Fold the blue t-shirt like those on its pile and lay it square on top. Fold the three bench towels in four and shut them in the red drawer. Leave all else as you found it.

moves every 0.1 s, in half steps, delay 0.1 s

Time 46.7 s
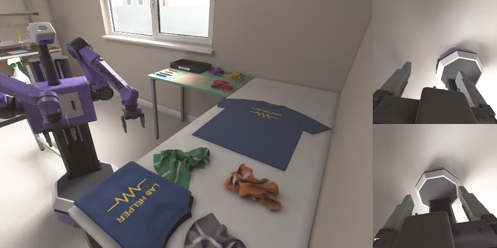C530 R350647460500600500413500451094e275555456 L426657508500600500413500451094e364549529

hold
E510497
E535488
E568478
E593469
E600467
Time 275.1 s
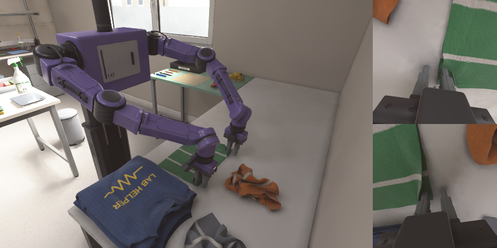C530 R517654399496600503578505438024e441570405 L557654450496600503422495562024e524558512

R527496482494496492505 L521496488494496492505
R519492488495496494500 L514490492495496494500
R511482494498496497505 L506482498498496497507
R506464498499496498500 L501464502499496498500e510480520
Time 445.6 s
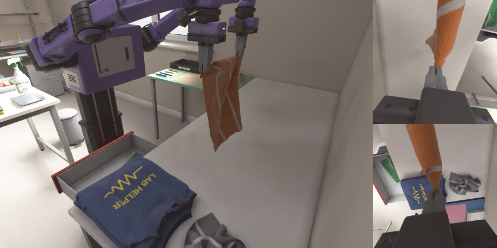C530 R515542404500600500581500442003e434510413 L552542456500600500418500558002e509500527

hold
hold
R498500501 L498500501
R495510504 L498510501
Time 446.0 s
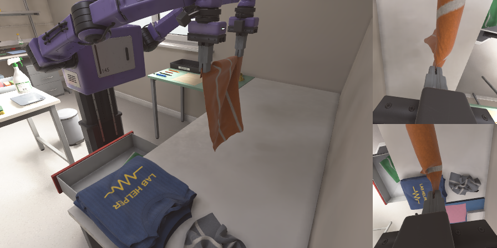C530 R514542404500600500582500442003e434510413 L551542456500600500418500558002e509500527

R492524506 L495522504500502500500
R484542512500502497500 L489540506
R478558517 L485556509500504500500
R472570522502504499500 L480572513500504500500
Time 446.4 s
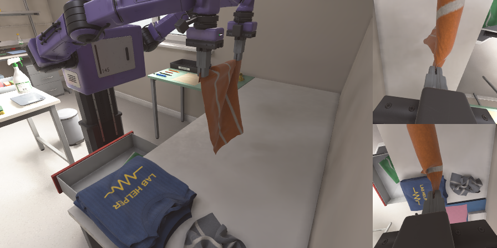C530 R512548406501600500581499441003e429509405 L550548457500600500419500559002e510501530

R465580527500504500500 L475580514500506500500
R462582529500506500500e465512451 L472584519e519524541
R459584532e467516455 L470586523500504500500e517528542
R456580534501504502500e469518460 L465586527500504500500
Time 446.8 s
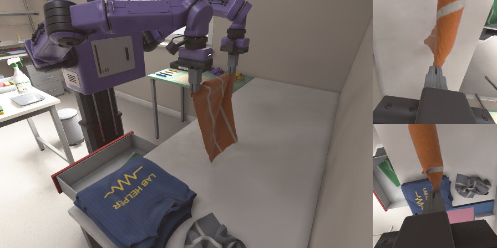C530 R506563411501600500579499439003e423510396 L545563460500600500421500561002e513504537

R453580537501504502500e473516465 L462586527500506500500
R450578536501504502500 L459584529
R450578536500504500500 L458584530500504500500
R450578536500504500500 L456584532500504500500
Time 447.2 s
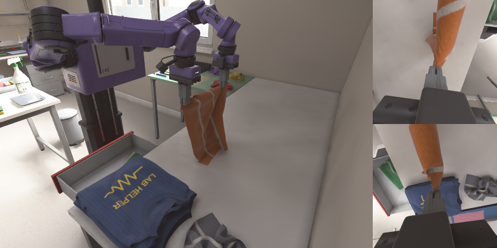C530 R497577417501600500577499437003e418513391 L538579465500600500423500564002e515508544

R451578538500504500500e484520479 L456584532500504500500
R451580535501504502500e488524481 L458586530500504500500
R455582533501504502500e492526483 L459586529500504500500
R456584532500504500500e495526486 L458588530e512534521
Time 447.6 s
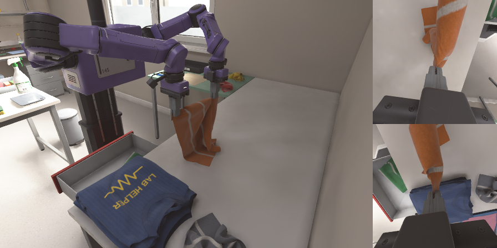C530 R489592424500600500576499435003e416517387 L531594470500600500425500566002e517513549

R455588533e499528488 L456588532500502500500
R453588534500502500500e500530490 L453590534500502500500
R451590535e504532492 L453590534
R456590532e509536495 L455590533498502501500
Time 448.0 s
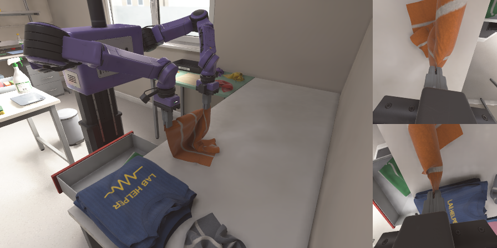C530 R481608430500600500575499434003e416522385 L523610476501600500425500567002e519519552

R461590528e510538497 L459590529
R472586522502502499500e513540500 L470584520500502500500
R481580515e515542503 L481580515
R491576507500504500500e516542505 L494572505500502500500
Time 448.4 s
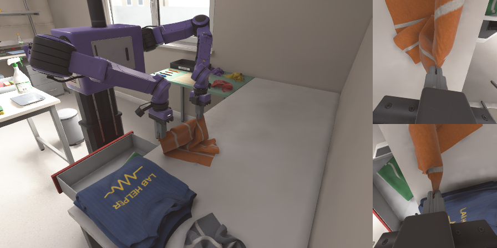C530 R475623434501600500574500433003e418529385 L517626480500600500426500567002e520525550

R496570501 L502566499500504500500
R500562500500504500500 L508560494500506500500
R502554499500506500500 L511554491500506500500
R505548496500508500500 L515550491499506498500
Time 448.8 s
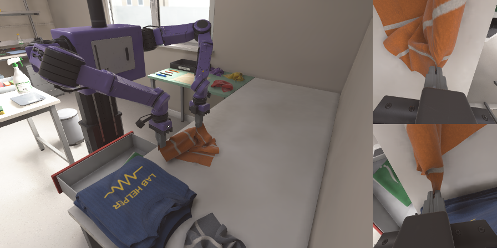C530 R475635434500600500572500431003e421536387 L517637479500600500428499569002e522531545

R508544497499508498500e509530505 L520546487499508498500
R512542496500510497500 L525544483499510498500
R516540495502510499500 L528542478500510500500
R518534494500510500500 L533540474500510500500
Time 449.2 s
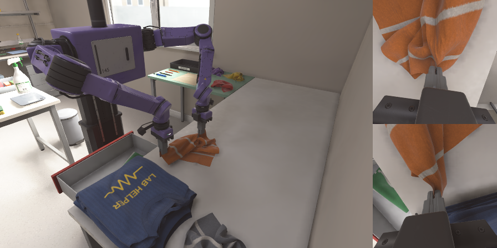C530 R476643433501600500568500427003e423541388 L522645477500600500432500573002e522536540

R522530493500510500500 L538536471500510500500e501534472
R522524493500510500500 L541530471497508500500
R522518493500508500500 L538524473499508498500
R516510495500506500500 L530516477
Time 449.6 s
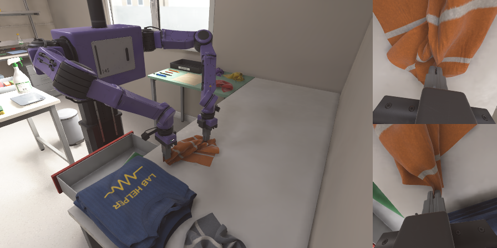C530 R480648432500600500564500423003e425545390 L529651472500600500436500577002e522541535

R512506496 L522512483500504500500
hold
R503500498499502498500
hold
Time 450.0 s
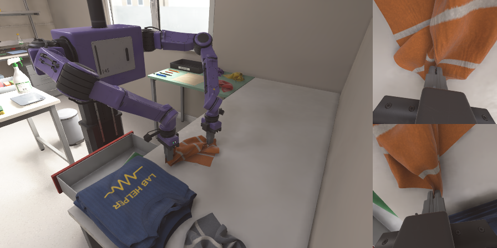C530 R482649432500600500563500422003e426545391 L531653469500600500437500578002e522543533

R500500500
hold
hold
R500500500501500502510 L502500499500502500510
R500500500501500502504 L502500499500502500505
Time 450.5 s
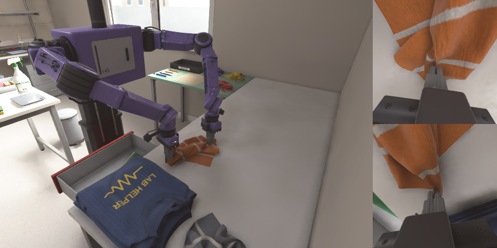C530 R482649432501600500563499422003e426545391 L531653469500600500437500578003e522543533

R500500500500500500500 L500500500
L500500500500500500497
hold
R500500500 L500500500500500500505
